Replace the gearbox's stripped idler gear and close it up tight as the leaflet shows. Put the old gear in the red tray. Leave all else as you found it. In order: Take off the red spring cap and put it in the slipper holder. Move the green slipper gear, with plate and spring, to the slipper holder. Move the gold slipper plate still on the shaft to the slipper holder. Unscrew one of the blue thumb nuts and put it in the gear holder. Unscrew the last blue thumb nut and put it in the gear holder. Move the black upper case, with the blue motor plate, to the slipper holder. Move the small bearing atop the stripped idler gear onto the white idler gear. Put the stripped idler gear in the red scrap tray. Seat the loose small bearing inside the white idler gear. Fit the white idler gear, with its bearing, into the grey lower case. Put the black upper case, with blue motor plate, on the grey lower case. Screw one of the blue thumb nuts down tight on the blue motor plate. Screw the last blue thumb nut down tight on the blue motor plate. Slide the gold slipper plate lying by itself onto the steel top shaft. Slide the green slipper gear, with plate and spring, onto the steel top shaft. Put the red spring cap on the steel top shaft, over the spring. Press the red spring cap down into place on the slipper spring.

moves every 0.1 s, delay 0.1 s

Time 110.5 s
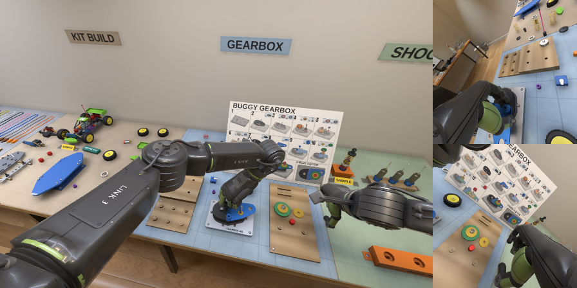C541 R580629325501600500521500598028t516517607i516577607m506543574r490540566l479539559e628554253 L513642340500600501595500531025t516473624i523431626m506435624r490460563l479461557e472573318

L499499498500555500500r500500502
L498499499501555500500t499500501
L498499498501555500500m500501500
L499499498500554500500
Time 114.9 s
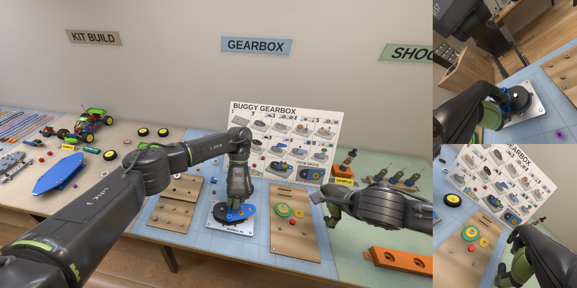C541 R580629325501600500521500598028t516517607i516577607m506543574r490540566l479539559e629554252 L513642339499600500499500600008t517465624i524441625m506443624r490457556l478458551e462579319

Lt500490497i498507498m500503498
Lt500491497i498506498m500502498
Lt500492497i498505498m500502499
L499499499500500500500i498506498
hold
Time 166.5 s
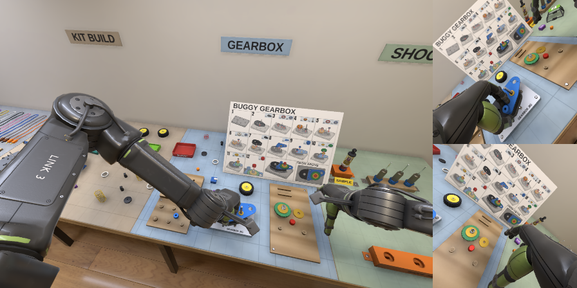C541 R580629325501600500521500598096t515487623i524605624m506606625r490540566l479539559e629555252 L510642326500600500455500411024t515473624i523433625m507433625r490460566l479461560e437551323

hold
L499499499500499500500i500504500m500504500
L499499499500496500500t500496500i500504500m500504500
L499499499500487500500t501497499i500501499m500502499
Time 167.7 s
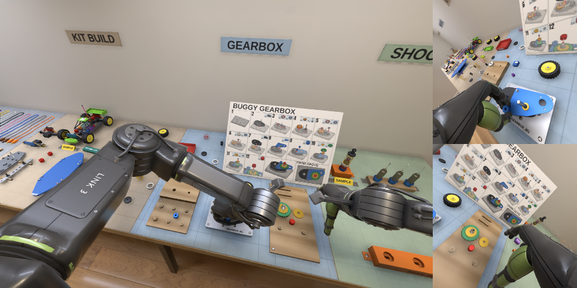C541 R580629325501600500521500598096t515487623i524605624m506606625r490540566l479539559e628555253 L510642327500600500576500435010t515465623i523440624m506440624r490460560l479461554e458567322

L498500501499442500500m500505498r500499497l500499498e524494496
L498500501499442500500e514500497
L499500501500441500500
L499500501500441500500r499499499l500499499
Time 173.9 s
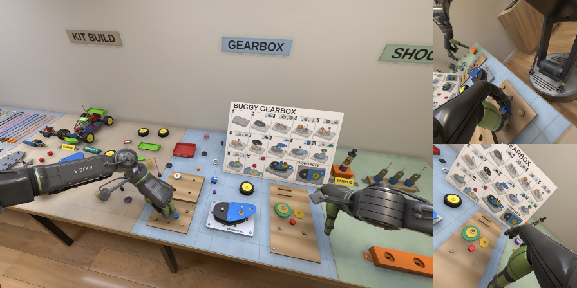C541 R580629325501600500521500598096t515487623i524605624m506606625r490540566l479539559e629555253 L454651334500600500408500540010t515465623i524441625m507439624r490457556l478458550e389574294

L500505499
L500503499
L500499499
Li499505498m500503499
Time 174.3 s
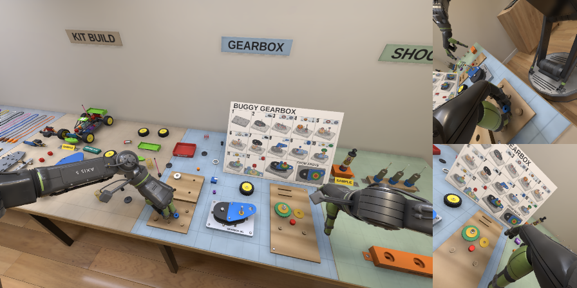C541 R580629325501600500521500598096t515487623i524605624m506606625r490540566l479539559e629555253 L454653334500600500409500540009t515465623i524441625m507440624r490457556l478458550e390575295

hold
hold
hold
hold
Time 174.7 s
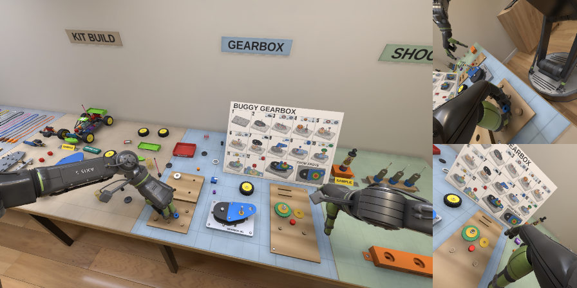C541 R580629325501600500521500598096t515487623i524605624m506606625r490540566l479539559e629555252 L454653334500600500408500540009t515465623i524441625m507439625r490457556l478458550e390574294

Lt501492498
Lt500496499i499502499m500502499
Lt500501500i500499500m500499500
Lt500502500i500498500m500498500
Lt500504500i500496500m500496500
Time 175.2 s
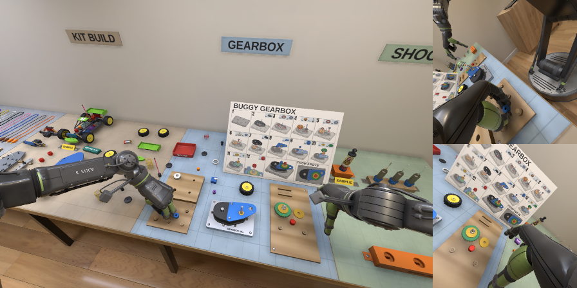C541 R580629325501600500521500598096t515487623i524605624m506606625r490540566l479539559e629555253 L454653334500600500408500540011t515465623i524440625m507439625r490457556l478458550e389574294

Li500497500
hold
Lt500502500
hold
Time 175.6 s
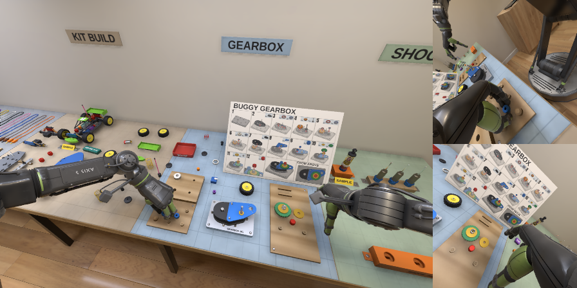C541 R580629325501600500521500598096t515487623i524605624m506606625r490540566l479539559e629555253 L454653334500600500408500540018t514469623i524436625m507435625r490457556l478458550e390574294

Lt500501500
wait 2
R494499500t500505501i500491501m500494500 L500497499
R485499501 L500495499
R472499503t500506501m500494500 L500494500t500501500i500499500r500501502l500501501
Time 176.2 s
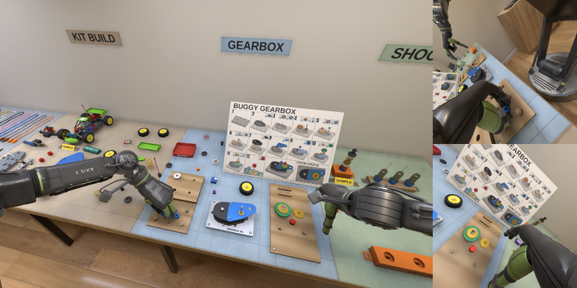C541 R578629325501600500521500598095t515490624i524600625m506602625r490540566l479539559e629555253 L454652334500600500408500540019t514469623i524436625m507435625r490457556l478458550e389574294

R461499505t500504501m500498500 L500494499500501500500t500502501r500502506l501502505
R453498506t500508502i500497501m500496501r500500499l500501499e476501541 L500493499500510500500t501502501i500498501m500499501r500501504l500502504
R449498506t500503500i500499500m500498500r499500500l500501500e470500545 L501492499500522500500t501502501r500503504l501502506
R448498507t500505501i500497501m500497501r500500499l500500499 L503491499501535501500r500502504
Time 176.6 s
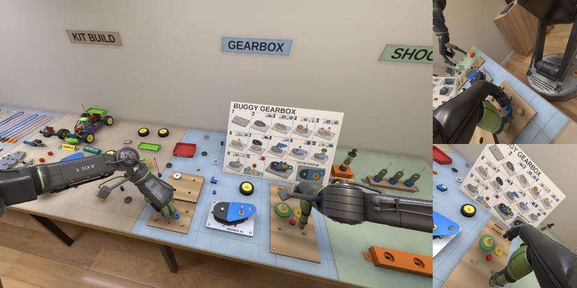C541 R561629328501600500521500598083t515498625i524595626m506597625r490540566l479539559e622556267 L454650334500600500413500550022t515472624i524434625m507434625r490458560l478460555e390574295

R448499507t500508501i500496500m500496500r500500497l500500497 L504489499501545501500l501500504
R448498507t500499499i500502500m501500500r500500501l500500501e461506537 L505487499500551501500r500500502l500500502
R449499506500499501500m500501500e459504533 L505488498500551501500r500500502
R449499506m500502500r500500502l500500502e456505530 L507488498501552501500
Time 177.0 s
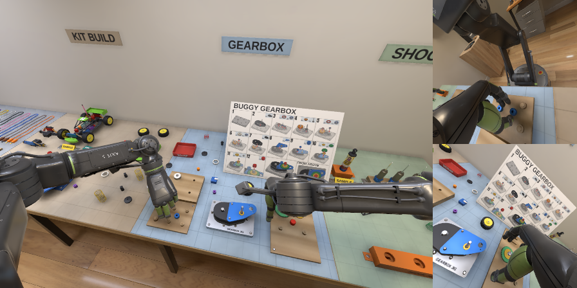C541 R535629331500600500521500598080t515500625i524595626m506596625r490540566l478539559e601559287 L456645334501600500471500596024t515472624i524434626m507434626r490460565l479461559e404574307

R449501506e456508526 L509488498501552501500r500499501
R452502505t500499500e456508522 L512486499500551501500e531489519
R459504505e460508517 L514486499500551501500e532476520
R471509503 L515487499501551501500e532467519
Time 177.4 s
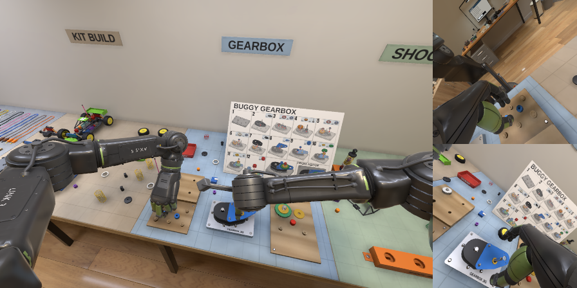C541 R517630334500600500520500598083t515498624i524596626m506596625r490540566l478539560e587561295 L460640334501600500537500593024t515472624i524434626m507434626r490460566l479461559e413571313

R482512501 L515486499501551500500e530466515
R492512500 L514487498500551500500e526467511
R498510499 L513488498500551500500e518475506
R501506499 L512488498501551500500e512482503
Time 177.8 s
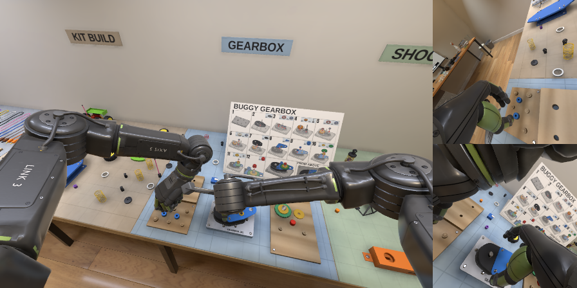C541 R510635335500600500520500598084t515497624i524596626m506596625r490540566l478539560e577564298 L465635334501600500591499541024t515472624i524434626m507434626r490460566l479461559e425557320

L512488498501550500500e507484501
L512488499501550500500
L511490499500550500500
L509490499501550500500
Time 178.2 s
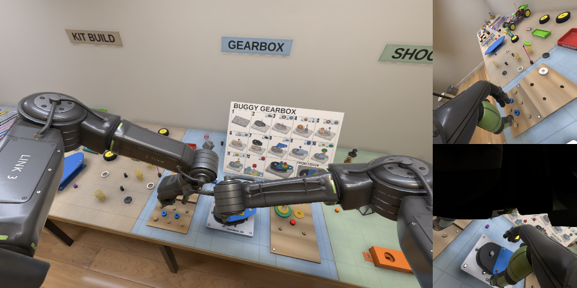C541 R510636335500600500520500598084t515497624i524596626m506596625r490540566l478539560e577566298 L470631335501600500595499468024t515472624i524434626m507434626r490460566l479461559e427549320

L508491498501551500500
L508492498501551500500
L508492499501551500500
L507493499501551500500e457502480
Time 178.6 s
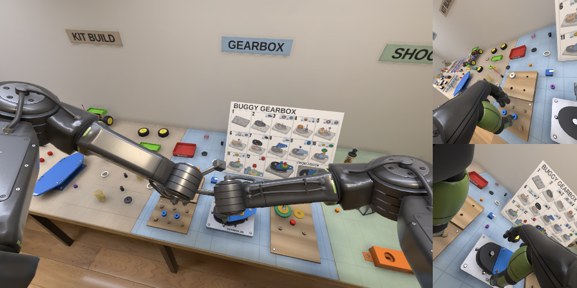C541 R510636335500600500520500598084t515497624i524596626m506596625r490540566l478539560e577566298 L473628335500600499546499411024t515472624i524434626m507434626r490460566l479461559e420543317

L505494499501551500500e446516473
L503495499501550499500e447519468
L502495499502549499500e457511468
L503495500502540499500e470508475
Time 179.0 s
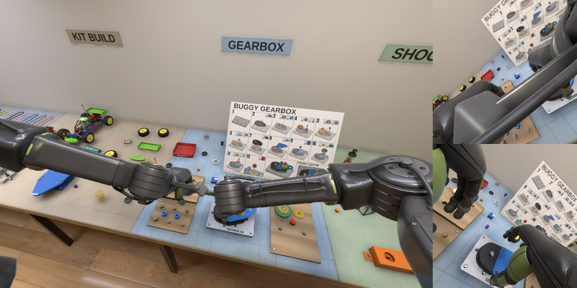C541 R510636335500600500520500598084t515497624i524596626m506596625r490540566l478539560e578566298 L476626334499600499465499406024t515472624i524434626m507434626r490460566l479461559e396547303

L503496501501529499500e482511483
L502497501501516499500
hold
L500499499500500500500
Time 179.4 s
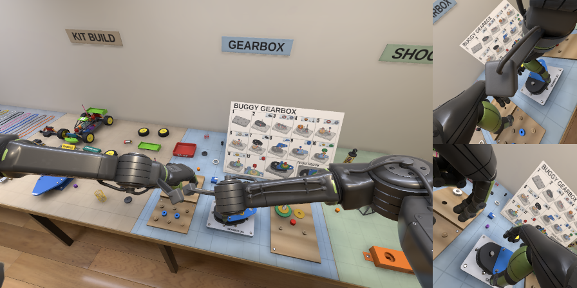C541 R510636335500600500520500598084t515497624i524596626m506596625r490540566l478539560e578565298 L476625335500600500440500420024t515472624i524434626m507434626r490460566l479461559e391549299

hold
R500500498 L501499499
R501505498
R501512498
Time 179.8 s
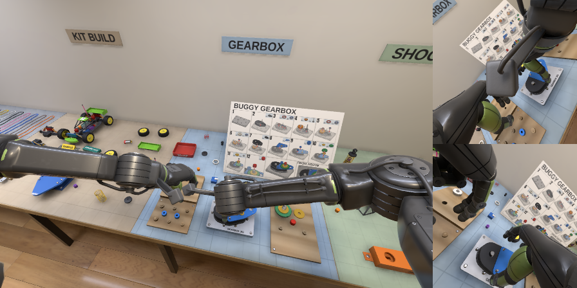C541 R510637335500600500520500598084t515497624i524596626m506596625r490540566l478539560e578566298 L476625335500600500441500420024t515472624i524434626m507434626r490460566l479461559e391549298

R501517498501501500500
R501520498
R501516499
R501512498
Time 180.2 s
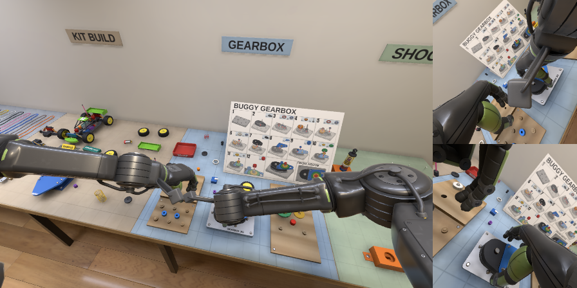C541 R510644335500600500521500598084t515497624i524596626m506596625r490540566l478539560e577570298 L476625335500600500441500419024t515472624i524434626m507434626r490460566l479461559e391549298

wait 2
R501499499
Rl501500500
hold
Rl501499500
hold
R501499499
hold
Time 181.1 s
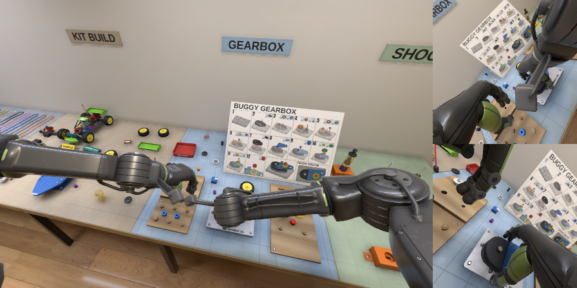C541 R510646334500600500521500598084t515497624i524596626m506596625r490540566l479539559e577573297 L476625335500600500441500419024t515472624i524434626m507434626r490460566l479461559e391549298

hold
R501499499t500505500i500496500m500495500
hold
Rt500505500m500495500
Rt500505500i500497500m500495500
Rt500505500i500497500m500495500
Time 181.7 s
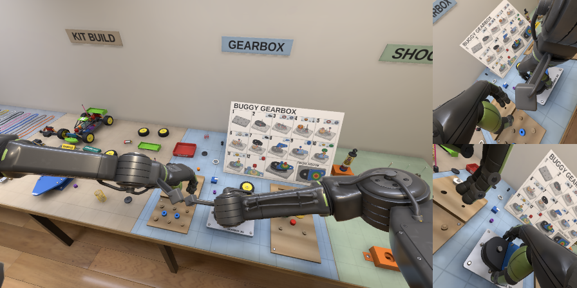C541 R511646335500600500521500598073t515503624i524592626m506591625r490540566l479539559e577573297 L476625335500600500441500419024t515472624i524434626m507434626r490460566l479461559e391549298

Rt500505500i500497500m500495500
Rt500504500i500497500m500499500
Rt500499500i500497500
Rt500499500i500497500
Ri500496500
hold
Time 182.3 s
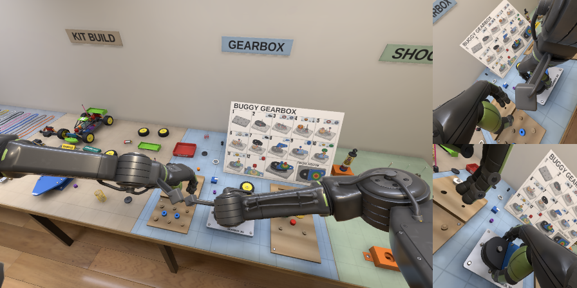C541 R511646335500600500521499598066t515506624i524586626m506588626r490540566l479539559e577573297 L476625335500600500441500419024t515472624i524434626m507434626r490460566l479461559e391549298

Ri500496500
Rt500507500i500498500m500497500l500501500
Rt501518499i499493500m500491499r500500497l500501498
Rt501528497i499488499m500486498l500500497
Rt501529496i499486499m500486497r500500497l500500497
Rt501530495i499484498m500484497r500500497l500500498
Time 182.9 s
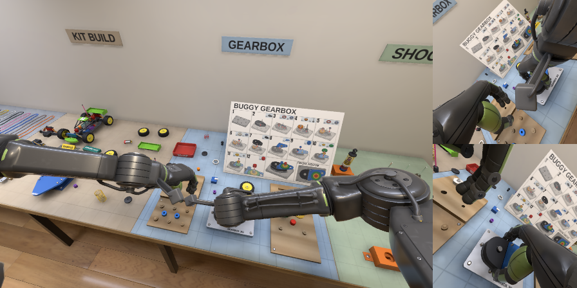C541 R510646334500600500521500598061t515509624i523584626m506587625r490540564l479539557e577573297 L476625335500600500441500419024t515472624i524434626m507434626r490460566l479461559e391549298

Rr500500497l501501498
Rr500500497l501501498
Rm499484497r500500497l500501498
hold
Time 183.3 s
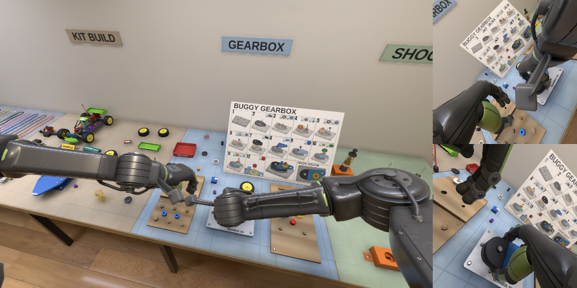C541 R510647334500600500521500598061t515509624i524584625m506586625r490540559l479541554e577573297 L476625335500600500441500419024t515472624i524434626m507434626r490460566l479461559e391549298

Rr500501497l500500498
hold
Rl500501498
hold
Rr499501499
hold
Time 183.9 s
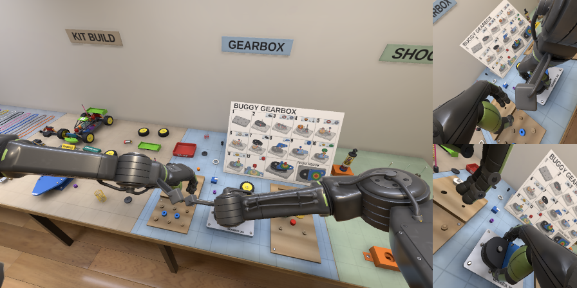C541 R510647334500600500521500598061t515509624i524584625m506586625r490541556l478542551e577573297 L476625335500600500441500419024t515472624i524434626m507434626r490460566l479461559e391549298

hold
R501495499500500498500r500502499
R501491499499500497500
R501487499499500497500e496490503
R501484499500500497500e497488503
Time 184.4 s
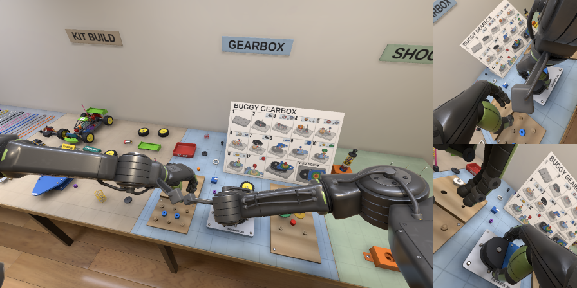C541 R511645334503600499521500598061t515509625i524584625m506586625r490543556l478542551e576572298 L476625335500600500441500419024t515472624i524434626m507434626r490460566l479461559e391549298

R501480499e497487503
R501478499e500487502
R501474499e504485501
R501471499e502485501
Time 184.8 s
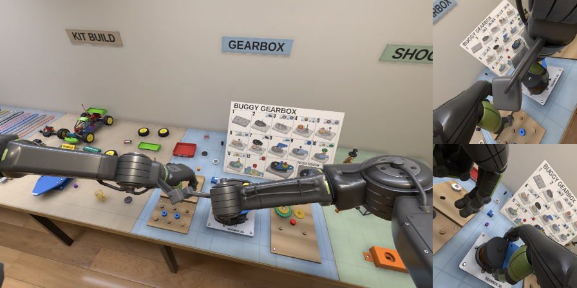C541 R511636334505600500521499598061t515509624i524584625m506586625r490543556l478542551e575566299 L476625335500600500441500419024t515472624i524434626m507434626r490460566l479461559e391549298

R504471497e505484500
R509475495e510486498
R519484490e520491494
R530494485e529495490
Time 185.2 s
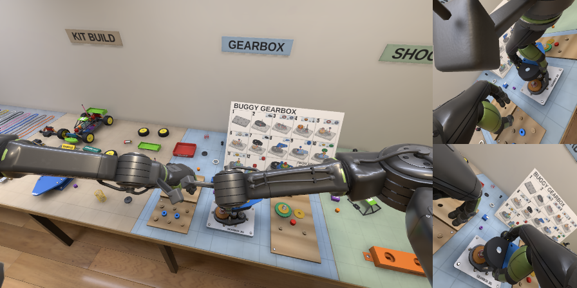C541 R513626333505600500521499598061t515509624i524584625m506586625r490543556l478542551e579560298 L476625335500600500441500419024t515472624i524434626m507434626r490460566l479461559e391549298

R540502481e537498485
R547505477e541497480
R549504476
R550505476
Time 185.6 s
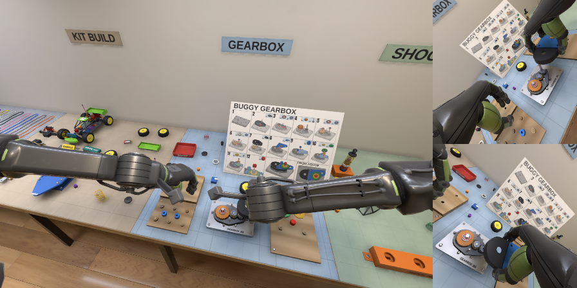C541 R530627325505600500521499598061t515509624i524584625m506586625r490543556l478542551e594558292 L476625335500600500441500419024t515472624i524434626m507434626r490460566l479461559e391549298

R549506476
R547507477e540500463
R541513480e532501466
R534519483
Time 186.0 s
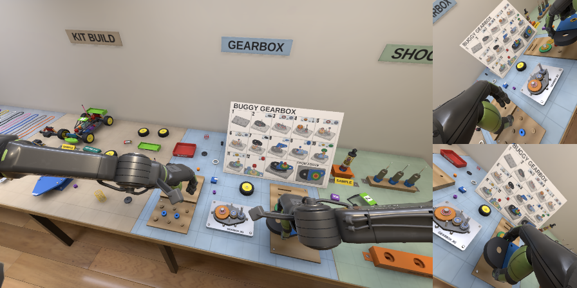C541 R553631315505600500521499598061t515509624i524584625m506586625r490543556l478542551e616558274 L476625335500600500441500419024t515472624i524434626m507434626r490460566l479461559e391549299

R524525488
R515529492
R507529496
R502526498e496513503
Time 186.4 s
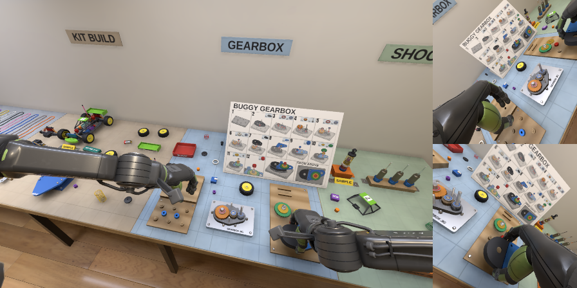C541 R560642312505600500521499598061t515509624i524584625m506586625r490543556l478542551e620563268 L476625335500600500441500419024t515472624i524434626m507434626r490460566l479461559e391549299

R500520499
R500511499
R500504499
R500500499
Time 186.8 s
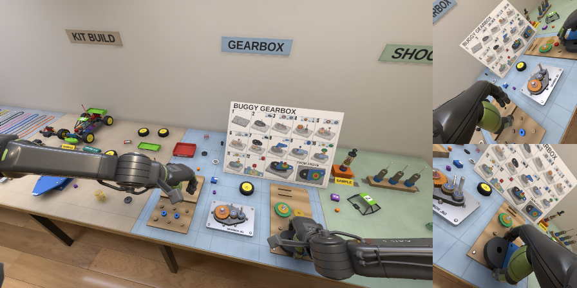C541 R561650311505600500521499598061t515509624i524584625m506586625r490543556l478542551e619568268 L476625335500600500441500419024t515472624i524434626m507434626r490460566l479461559e391549299

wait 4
R499498499
hold
hold
hold
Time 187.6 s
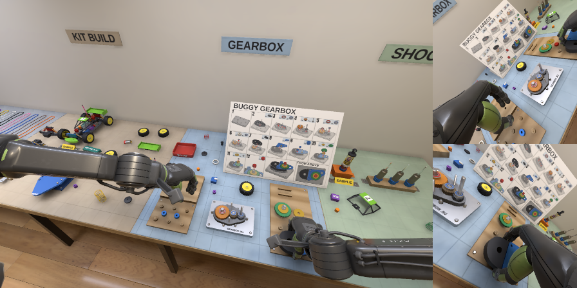C541 R560650311505600500521499598061t515509624i524584625m506586625r490543556l478542551e619568269 L476625335500600500441500419024t515472624i524434626m507434626r490460566l479461559e391549299

R500500500
R500502500
R500503499
R500503499
R500503499
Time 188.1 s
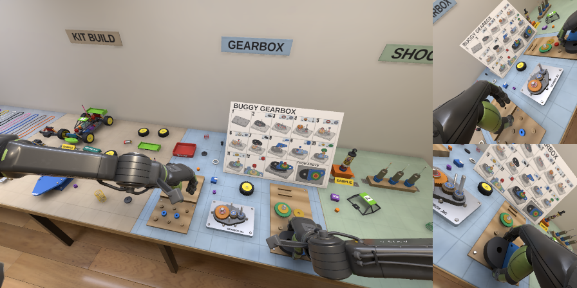C541 R560651312505600500521499598061t515509624i524584625m506586625r490543556l478542551e619569269 L476625335500600500441500419024t515472624i524434626m507434626r490460566l479461559e391549299

R500504499
R500499499
hold
hold
